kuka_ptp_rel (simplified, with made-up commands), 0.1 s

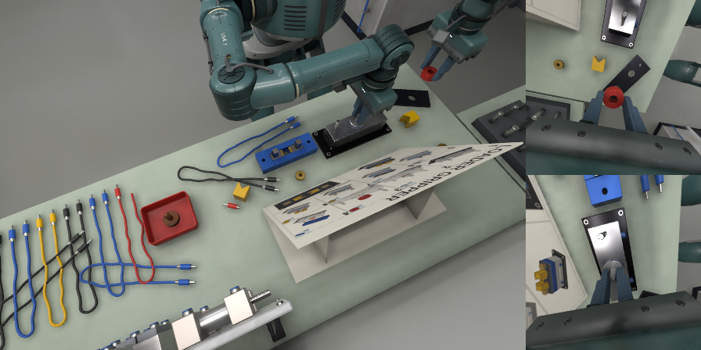R joints 97 17 -87 102 -83 93 -5, 395 -1 88, 0 1 -100, -100 -1 0, 12. L joints 105 52 -84 117 106 -101 -23, 382 197 147, 0 0 -100, -100 0 0, 34. Torso joints 242. Base. Camera 693 -379 667, -39 13 -91, 40 92 -4

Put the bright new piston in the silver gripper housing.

R: PTP_REL {A1 -0.52, A2 0.04, A3 -0.43, A4 0.23, A5 -0.59, A6 -0.48, A7 0.11}
R: GRIP(0.0)
L: GRIP(0.4)
